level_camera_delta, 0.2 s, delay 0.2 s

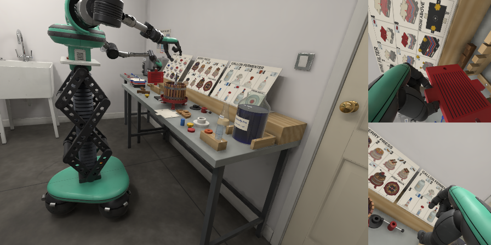R -45 37 1203, 44 86 25, 75 -51 42, 32, tips 15 14 124, 15 79 125, 6 44 74, -10 40 66, -22 39 59. L -256 212 1941, -34 72 61, -86 2 -51, 13, tips 15 -27 124, 15 -67 125, 7 -44 63, -10 -41 56, -22 -41 51. Base. Camera 1184, 4 35 94, 99 -10 0

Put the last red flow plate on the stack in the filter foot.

R500500500500500500499t500499500i501501500m500500500r500500500l500500499 L455452486494483477487t504464485i507535484m500499499r499499499l500500500 B500500500
